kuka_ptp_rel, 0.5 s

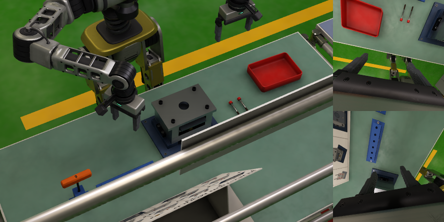R joints 118 48 -112 89 -72 89 103, 482 -270 1116, -1 0 -100, -91 -41 0, 64. L joints 120 57 -104 117 -70 93 -127, 371 224 1131, 0 0 -100, -11 -99 0, 110. Torso joints 478. Base. Camera 1295 -699 2374, -49 35 -80, 56 83 2

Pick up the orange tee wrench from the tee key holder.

R: PTP_REL {A1 -2.12, A2 3.87, A3 -0.52, A4 -19.19, A5 -2.57, A6 3.46, A7 -52.35}
R: GRIP(86.8)
L: PTP_REL {A1 0.11, A2 -0.01, A3 0.06, A4 -0.06, A5 0.12, A6 0.12, A7 -0.03}
L: GRIP(110.0)
SET_torso({t1 -1.0})
